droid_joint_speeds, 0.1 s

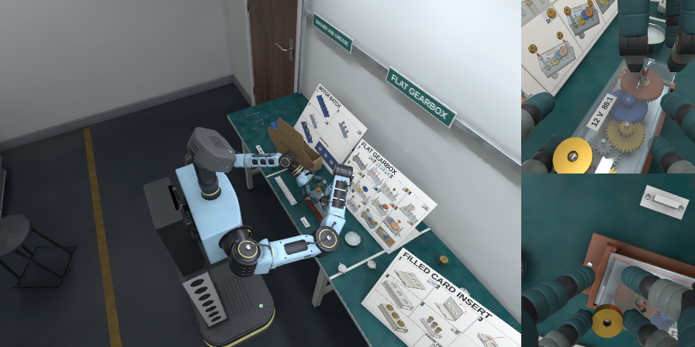R joints 76 13 -72 65 75 -104 -59, 531 -72 99, -13 -5 -99, -32 95 0, 18, tips 19 -17 131, 19 17 131, -19 18 131, -19 -19 131. L joints 28 32 -37 103 68 -52 60, 535 23 88, 38 -76 -53, -90 -45 0, 75, tips 19 45 131, 19 -46 131, -19 -40 132, -19 39 132. Torso joints 661. Base. Camera -24 -658 1259, 24 60 -76, 91 -42 -4

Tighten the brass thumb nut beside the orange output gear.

[-0.15, 0.02, 0.27, 0.07, -0.05, 0.05, 1.87, 0.88, 0.000, -0.019, 0.000, 0.000, 0.000, 0.000, 0.000, 0.012, 0.000, 0.000, -0.017, 0.001, 0.00, 0.00, 0.00, 0.00, 0.00, 0.00, 0.00, 0.33, 0.000, 0.000, 0.000, 0.000, 0.000, 0.000, 0.000, 0.000, 0.000, 0.000, 0.000, 0.000, 0.000, 0.000, 0.000, 0.00]
